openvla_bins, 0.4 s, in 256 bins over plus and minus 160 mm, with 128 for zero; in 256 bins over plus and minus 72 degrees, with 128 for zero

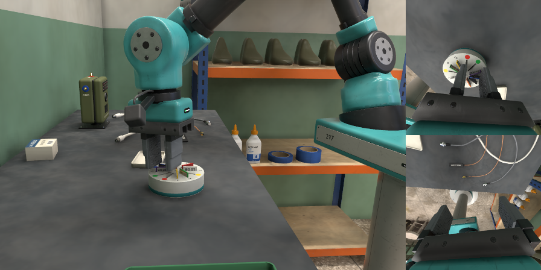R -22 -279 916, -2 97 26, -35 -25 90, 94. L -67 42 590, 3 97 23, -91 -7 40, 28. Camera 1046, 2 -97 -26

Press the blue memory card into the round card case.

128 128 128 128 128 128 255 135 108 124 128 128 128 184
